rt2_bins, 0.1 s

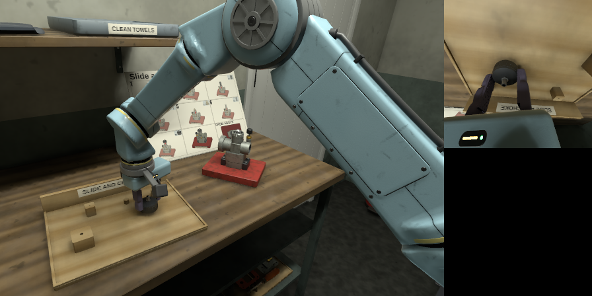R 619 156 39, 1 -1 -100, -26 97 -1, 41. Base. Camera 126 350 420, 69 -59 -42, -63 -77 6

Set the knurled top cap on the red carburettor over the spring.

0 129 120 141 128 128 143 146 128 128 128
